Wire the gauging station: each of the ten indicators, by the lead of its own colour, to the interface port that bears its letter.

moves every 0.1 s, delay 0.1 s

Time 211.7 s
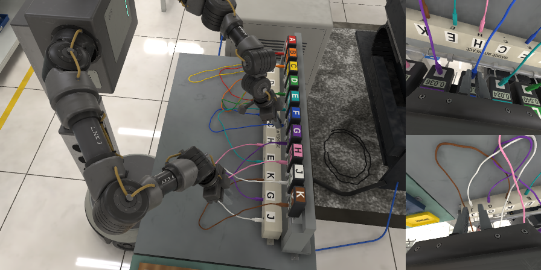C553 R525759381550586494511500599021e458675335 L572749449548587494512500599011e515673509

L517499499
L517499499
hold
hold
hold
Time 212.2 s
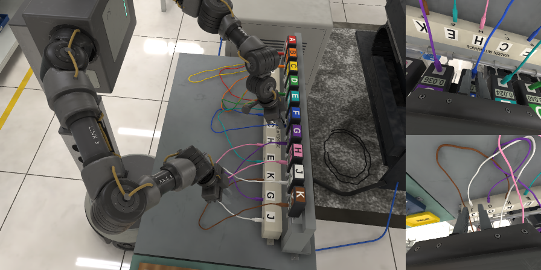C553 R524759381550586494511500599021e458675335 L574749449546588494513500599011e513672504

hold
L506500500
L501500501500499496511
L500499501
hold
hold
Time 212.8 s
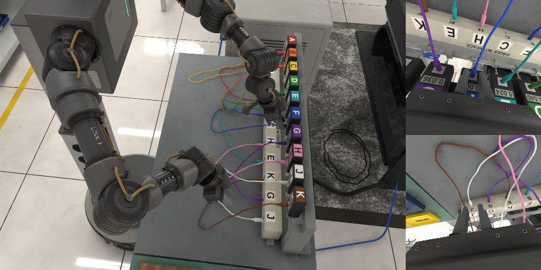C553 R525759381550586494511500599021e458675335 L575749449549587495512499599022e514672506

hold
hold
L500501500
Le500497499
hold
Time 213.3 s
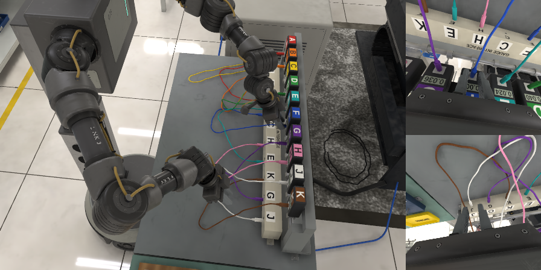C553 R525759381550586494511500599021e458675335 L574748449549587495512499599022e514672507

hold
hold
Le500504502
Le500511506
Le499518509
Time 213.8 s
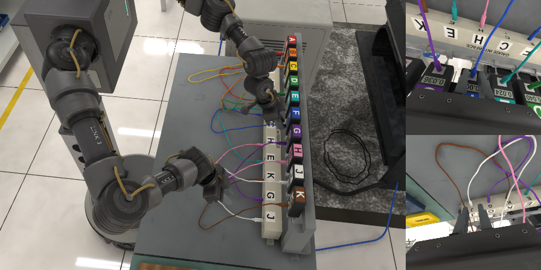C553 R525759381550586494511500599021e458675335 L574749449549587495512499599022e514672507

Le497523510
Le496523509
Le495523509
Le494524508
Le492526508
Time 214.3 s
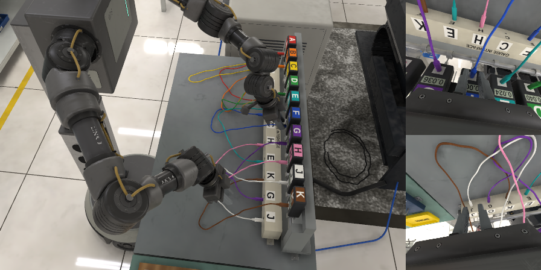C553 R525759381550586494511500599021e458675335 L574749449549587495512499599022e513682510

Le491526507
Le489526506
Le488525505
Le487525504
Le487524502
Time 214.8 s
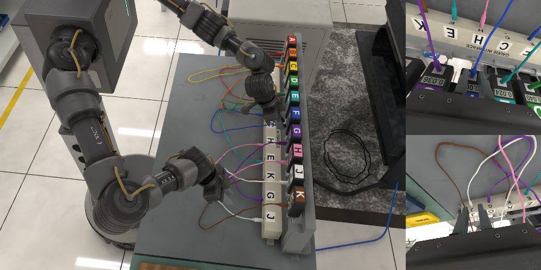C553 R525759381550586494511500599021e458675335 L574749449549587495512499599022e508694513

L500500500e487522501
Le486519500
Le486517499
Le487515498
Le488514496
